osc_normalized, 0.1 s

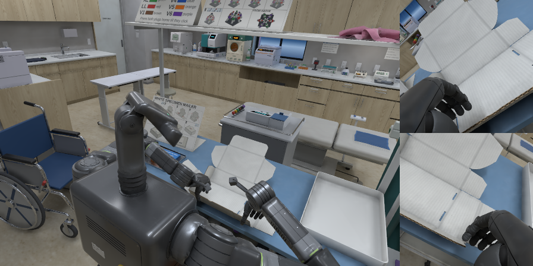R 375 -180 99, -12 21 -97, 99 -1 -12, 50, tips 15 14 124, 21 78 125, 4 80 125, -13 80 122, -28 82 110. L 402 41 77, 14 0 -99, -99 0 -14, 39, tips 15 -20 124, 21 -74 125, 4 -74 125, -12 -74 122, -27 -76 109. Base. Camera -287 -373 788, 75 48 -45, 56 -83 4

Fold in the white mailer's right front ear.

[0.000, 0.000, 0.000, 0.000, 0.000, 0.000, -0.04, 0.000, 0.000, 0.000, 0.000, 0.000, 0.000, 0.000, 0.000, 0.000, 0.000, 0.000, 0.000, 0.000, 0.000, 0.000, 0.028, 0.004, -0.048, 0.007, 0.032, 0.004, 0.36, 0.000, 0.000, 0.000, 0.000, 0.000, 0.000, 0.000, 0.000, 0.000, 0.000, 0.000, 0.000, 0.000, 0.000, 0.000, 0.000, 0.000, 0.000]
